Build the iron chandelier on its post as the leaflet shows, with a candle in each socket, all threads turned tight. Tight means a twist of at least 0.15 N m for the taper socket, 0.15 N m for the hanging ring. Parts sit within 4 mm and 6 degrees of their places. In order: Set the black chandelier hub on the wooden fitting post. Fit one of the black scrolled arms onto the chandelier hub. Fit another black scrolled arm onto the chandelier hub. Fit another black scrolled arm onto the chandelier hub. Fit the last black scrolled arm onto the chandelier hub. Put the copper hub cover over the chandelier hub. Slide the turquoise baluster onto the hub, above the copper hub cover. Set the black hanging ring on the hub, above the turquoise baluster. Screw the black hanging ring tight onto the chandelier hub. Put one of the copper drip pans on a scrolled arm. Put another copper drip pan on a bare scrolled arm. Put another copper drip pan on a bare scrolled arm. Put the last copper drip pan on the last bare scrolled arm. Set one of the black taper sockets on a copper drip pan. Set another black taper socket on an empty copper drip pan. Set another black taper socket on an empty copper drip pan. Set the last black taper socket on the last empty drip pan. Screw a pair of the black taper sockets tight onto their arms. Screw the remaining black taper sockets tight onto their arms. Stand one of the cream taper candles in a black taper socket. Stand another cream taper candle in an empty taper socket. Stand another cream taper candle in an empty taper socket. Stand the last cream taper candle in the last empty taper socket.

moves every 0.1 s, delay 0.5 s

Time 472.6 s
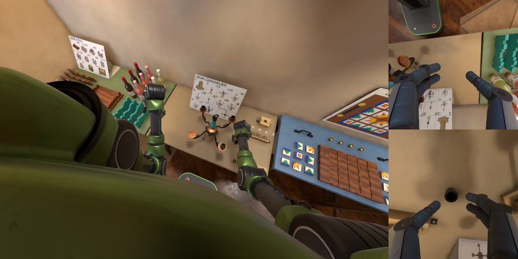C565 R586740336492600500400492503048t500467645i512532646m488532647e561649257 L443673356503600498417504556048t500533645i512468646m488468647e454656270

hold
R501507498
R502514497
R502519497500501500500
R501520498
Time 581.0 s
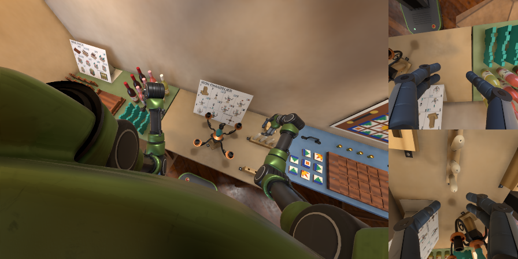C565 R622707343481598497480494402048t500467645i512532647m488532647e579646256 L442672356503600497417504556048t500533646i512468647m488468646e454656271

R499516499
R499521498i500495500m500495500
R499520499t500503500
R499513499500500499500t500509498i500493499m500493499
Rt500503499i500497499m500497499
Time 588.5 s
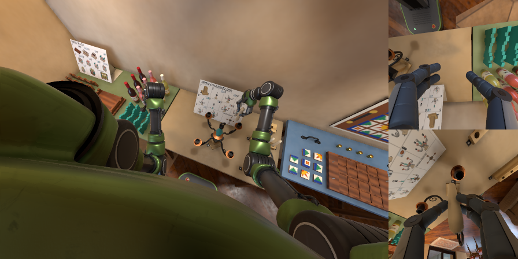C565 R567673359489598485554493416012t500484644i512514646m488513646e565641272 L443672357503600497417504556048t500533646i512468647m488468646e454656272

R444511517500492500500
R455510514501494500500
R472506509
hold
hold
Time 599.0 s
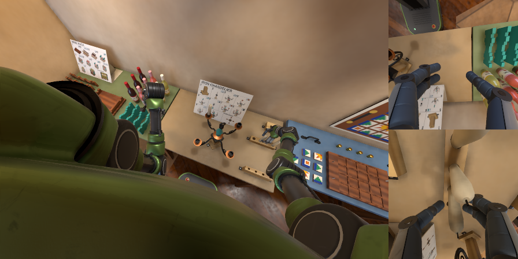C565 R634734338480598499481495402029t500476645i512522646m488523646e591639263 L443672357503600498417504556048t500533646i512468647m488468646e454656272

Rt500505500i500495500m500495500
Rt500501500i500499500m500499500
Rt500506497i500496498m500496498
Rt500510495i500492497m500493497
Rt500513494i500490496m500490496
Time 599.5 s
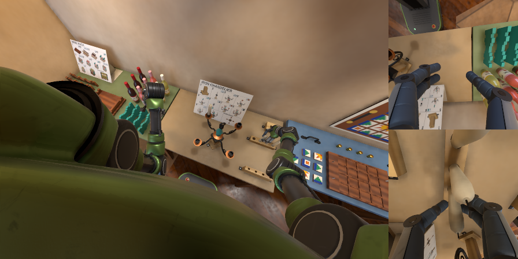C565 R634734338480598499481495402016t500483645i512516647m488516647e591639263 L443672357503600498417504556048t500533646i512468647m488468646e454656272

hold
R499497499i500490496
R499488500t500511496
R499476500
R497463500500498500500
R493454500500495500500
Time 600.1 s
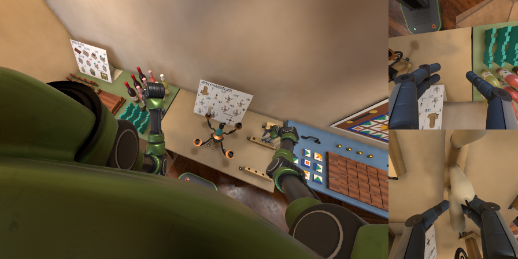C565 R634734338480598498481495402013t500485645i512515647m488515646e591639263 L443672357503600498417504556048t500533646i512468647m488468646e454656272

R482447501500490500500
R472442503500485500500i500493498m500489496
R462441505499481500500
R456443506499479500500
R451446508499477500500
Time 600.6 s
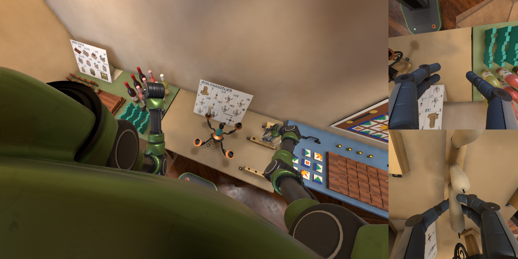C565 R633726338480598498482495402012t500485645i512513646m488515647e587643259 L442672357503600497417504556048t500533646i512468647m488468646e454656272

R448449509500476501500
R446452511500475501500
R444454511500475501500
R442456513500475500500
R441459514500475500500
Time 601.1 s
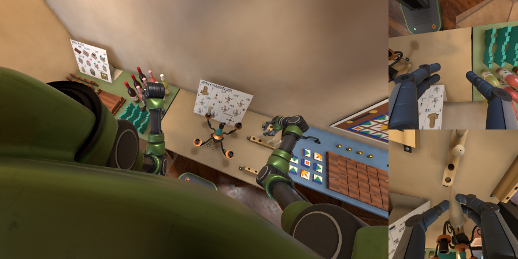C565 R621703340482598494504495400011t500485645i512513646m488516647e580646256 L443672357503600497417504556048t500533646i512468647m488468646e454656272

R440464515500477500500
R441472516500478501500
R451485514500482501500
R463498511500487501500
R479503506500492501500m500488495
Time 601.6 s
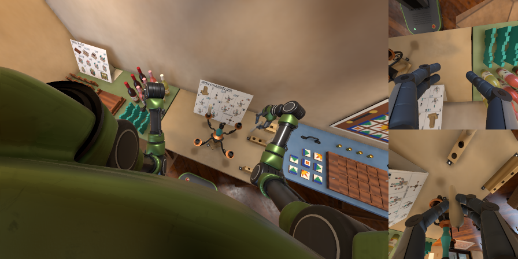C565 R599684345486598488538495408011t500485645i512513646m488516647e574646260 L443672357503600498417504556048t500533646i512468647m488468646e454656272

R490503502
hold
R499500499500500500500
hold
hold
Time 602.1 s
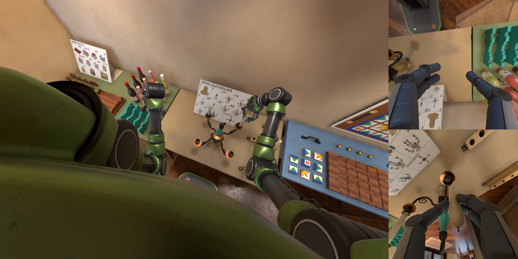C565 R579677351489598485561494421011t500485645i512513646m488516647e570644266 L443672357503600497417504556048t500533646i512468647m488468646e454656272

hold
hold
hold
hold
hold
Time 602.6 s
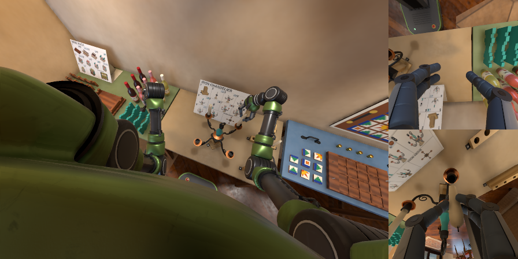C565 R577678351489598485562495422011t500485645i512513646m488515647e569644266 L443672357503600498417504556048t500533646i512468647m488468646e454656272

hold
R501499498
hold
hold
R500499498
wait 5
R504502502502500497500
R507504505505500494500
R508506505506500492500
R505507503506500492500
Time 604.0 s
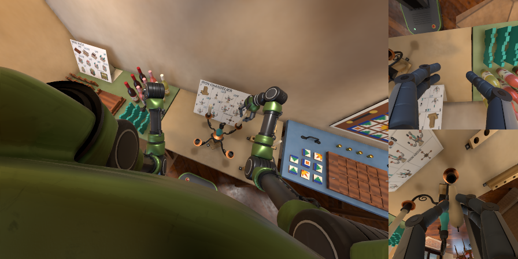C565 R577678351489598485562495422011t500485645i512513646m488515647e569644266 L443672357503600497417504556048t500533646i512468647m488468646e454656272

R503509501t500510496i500494498m500487494
R501511500
R501513499
R500513499
R500513499
R500512499
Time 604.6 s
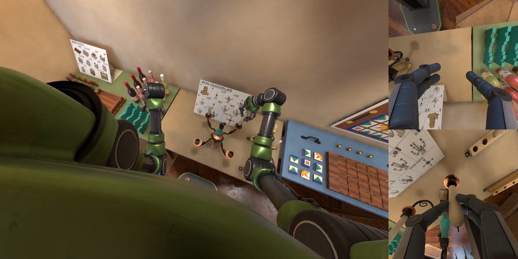C565 R580680353497600490562494422011t500485645i512513646m488515647e568645264 L443672357503600497417504556048t500533646i512468647m488468646e454656272

hold
R500504498
hold
hold
hold
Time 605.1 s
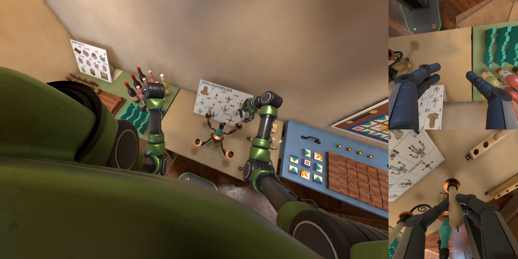C565 R580685353499600491562494421011t500485645i512513646m488515646e568646263 L443672357503600497417504556048t500533646i512468647m488468646e454656272

Rt500508497i500496498m500490496
Rt500503499i500499500m500497499
Rt500499500i500501500m500501500
Rt500498500i500502500m500502500
Rt500497500i500503500m500503500
Rt500496500i500505500m500504500
Rt500490500i500512500m500510500
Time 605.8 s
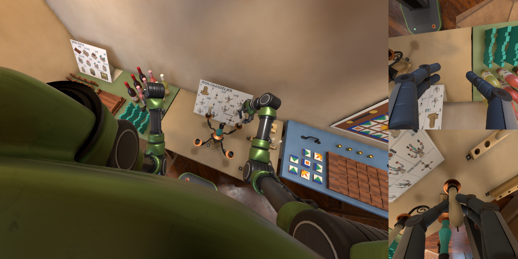C565 R580687353499600491562494421012t500485645i512513646m488515646e568646262 L443672357503600497417504556048t500533646i512468647m488468646e454656272

Rm500507500
Ri500508501
hold
R500498499t500499501
R500488499
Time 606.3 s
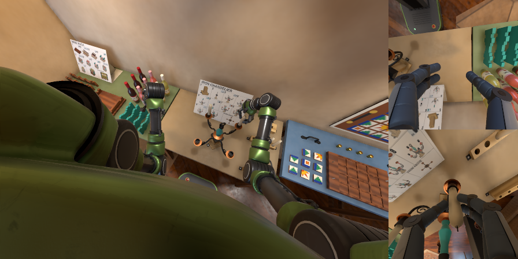C565 R580687353499600491562494421020t500481645i512517646m488520647e568646262 L443672357503600498417504556048t500533646i512468647m488468646e454656272

R500477499
R500468499
R500463499
R501459498500502500500
R505459497500504500500
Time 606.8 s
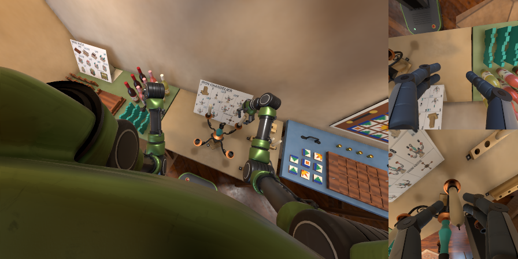C565 R580687353499600491562494421036t500473645i512526647m488526647e568646263 L443672357503600497417504556048t500533646i512468647m488468646e454656272

R521471492500511499500
R538489487500518499500
R551509483500522499500
R557523481501523498500
R558532481501523498500
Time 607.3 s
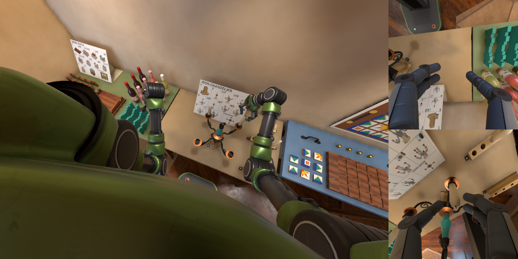C565 R580673353499600492561494421036t500473646i512526647m488526647e569644266 L443672357503600497417504556048t500533646i512468647m488468646e454656272

R557537481501523498500
R556538482500522498500
R555539482500521498500
R554540482500520498500
R553541482500520498500
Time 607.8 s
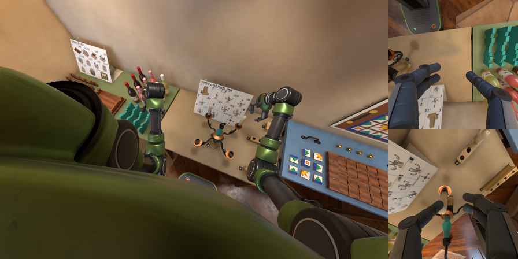C565 R597673349498600493539494408036t500473646i512526647m488526647e573646261 L443672357503600497417504556048t500533646i512468647m488468646e454656272

R552543482500519497500
R551544483500518497500
R548545484500516498500
R544545485501514498500
R535541488501511498500
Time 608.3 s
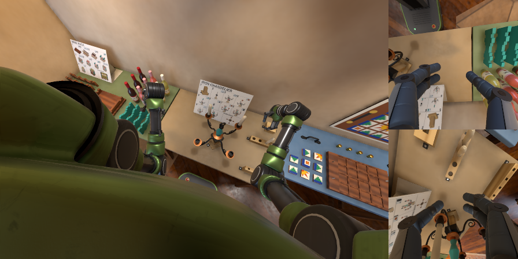C565 R620689342497600493509493401036t500473646i512526647m488526647e578647256 L443672357503600498417504556048t500533646i512468647m488468646e454656272

R526534491500508498500
R515522494
R507511496500502499500
R502503498
hold
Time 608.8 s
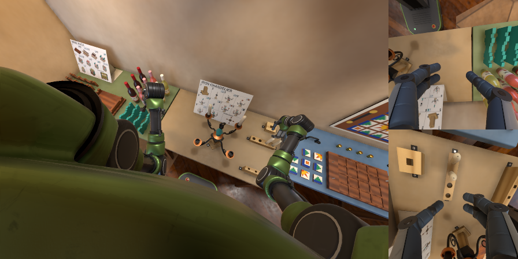C565 R640707336498600493485493401036t500473646i512526647m488526647e583646255 L443672357503600498417504556048t500533646i512468647m488468646e454656272

hold
hold
hold
R499499500
R499499501
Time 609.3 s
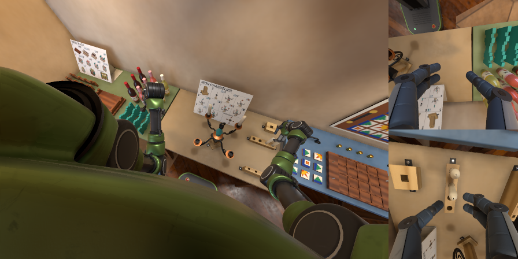C565 R645715334499600493480493402036t500473646i512526647m488526647e585645256 L443672357503600498417504556048t500533646i512468647m488468646e454656272

hold
hold
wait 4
R500509497501501501500
R500518496501501502500
R500526496
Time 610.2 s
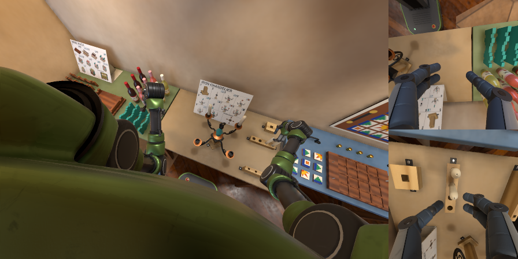C565 R645715334499600493480493402036t500473646i512526647m488526647e585644256 L443672357503600498417504556048t500533646i512468647m488468646e454656272

R500528497
R499529498
R499529499
R499527499
R499524499
R499516499
hold
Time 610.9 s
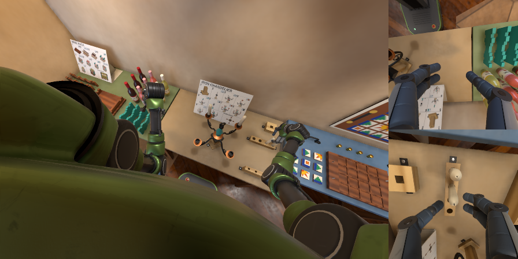C565 R645723333497600494479493402036t500473646i512526647m488526647e587643258 L443672357503600498417504556048t500533646i512468647m488468646e454656272

hold
hold
hold
Rt500505500i500495500m500496500
Rt500506500i500494500m500495500
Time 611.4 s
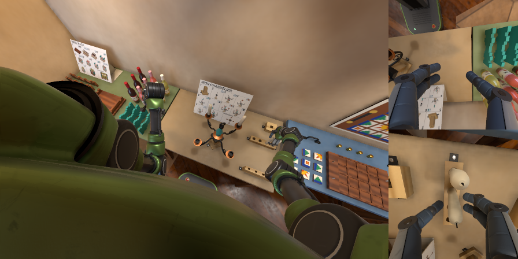C565 R645733333497600494479493402036t500473646i512526647m488526647e590640261 L443672357503600498417504556048t500533646i512468647m488468646e454656272

Rt500506500
Rt500506500i500494500m500495500
Rt500506500i500494500m500495500
Rt500506500i500494500m500495500
Rt500506500i500494500m500495500
Rt500503500i500494500m500495500
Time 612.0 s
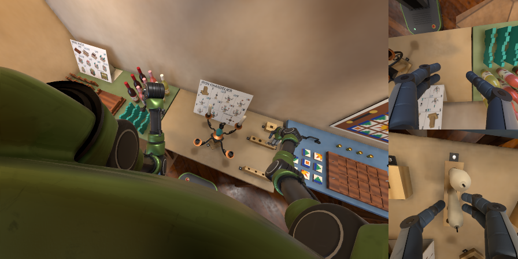C565 R645734333497600494479494402027t500478646i512522647m488522647e590640261 L443672357503600498417504556048t500533646i512468647m488468646e454656272

Rt500500499i500499499m500495500
Rt500504498i500496498m500499499
Rt500510496i500493497m500496498
Rt500515495i500490497m500494497
Rt500512496i500492497m500494498
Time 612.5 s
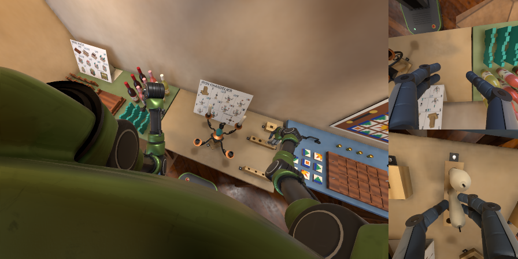C565 R645734334497600494479494402015t500484646i512516648m488516647e590640261 L443672357503600498417504556048t500533646i512468647m488468646e454656272

Rt500510496i500491497
R500497499m500493498
R500487499
R499476499500499500500
R495463498500496500500
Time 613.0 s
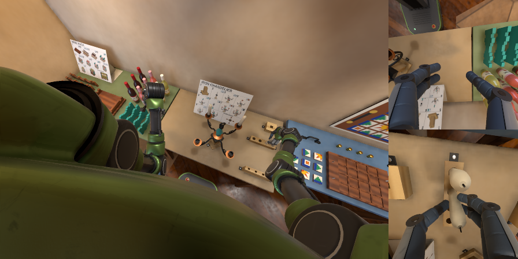C565 R645734333497600494479494402012t500486645i512516647m488515646e590640261 L443672357503600498417504556048t500533646i512468647m488468646e454656272

R489454496500493500500
R476449493500487500500i500490496m500492497
R464448490500482500500t500511496i500489496m500491497
R452451488500479500500t500512495i500488495m500490496
R444455487500477500500t500513495i500488496
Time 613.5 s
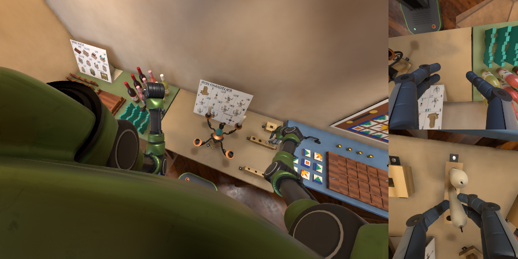C565 R645728333497600494480494402012t500486645i512516647m488515647e588643258 L442672357503600497417504556048t500533646i512468647m488468646e454656272

R438459487500476500500
R436462488499475500500
R435465489499475500500
R434468490499475501500
R432470491499475501500
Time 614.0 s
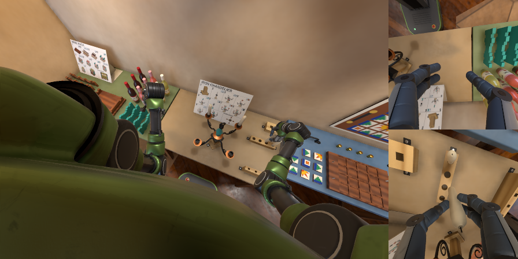C565 R631708330499600494504494400012t500486645i512515647m488515646e577650248 L443672357503600497417504556048t500533646i512468647m488468646e454656272

R431471491500475501500
R430473492500475501500
R430474492500475501500
R430476493500475501500
R429477493499475501500
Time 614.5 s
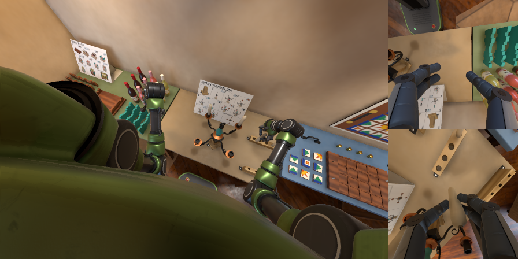C565 R605693326502600494537494407012t500486645i512516647m488515646e566654240 L443672357503600497417504556048t500533646i512468647m488468646e454656272

R429479494499476501500
R428480494500477500500
R428483494500478500500
R427485494500478501500
R427487494500479501500
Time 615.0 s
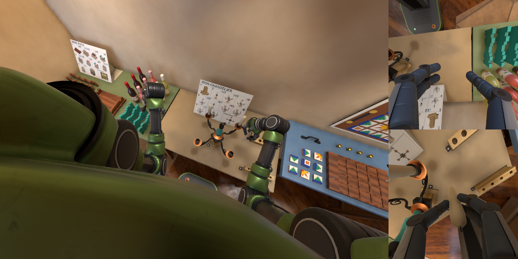C565 R576683323504600495567494426012t500486645i512516647m488515646e560655235 L443672357503600497417504556048t500533646i512468647m488468646e454656272

R426489494500480501500
R426492494500482501500
R426496495500483501500
R426500495500485501500
R429505495500486501500
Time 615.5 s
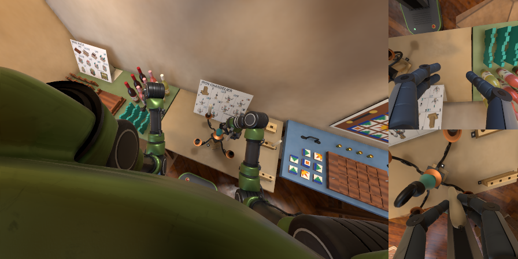C565 R547676321506600497587493450012t500486645i512516647m488515646e557655236 L443672357503600497417504556048t500533646i512468647m488468646e454656272

R439508495500489501500
R451509495500492501500
R469507496
hold
Rt500511496i500489496m500492497
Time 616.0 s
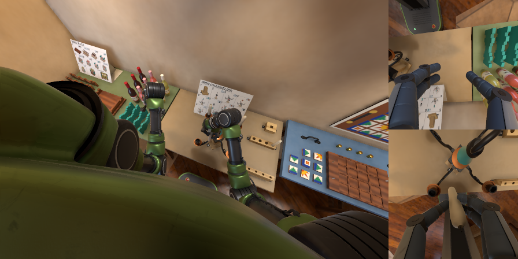C565 R518675319507600498596493472012t500486645i512515647m488515646e552654240 L443672357503600497417504556048t500533646i512468647m488468646e454656272

Rt500509497i500490497m500493498
hold
hold
Ri500491497
hold
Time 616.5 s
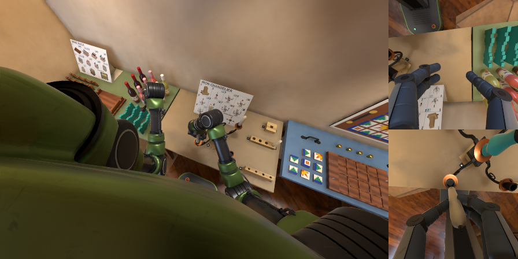C565 R505677318507600498597493479012t500486645i512515647m488515646e549654241 L443672357503600497417504556048t500533646i512468647m488468646e454656272

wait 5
R501506505500500499500
R502512511500500498500
R502516511
R501516506500500498500
R501515501
R501514499
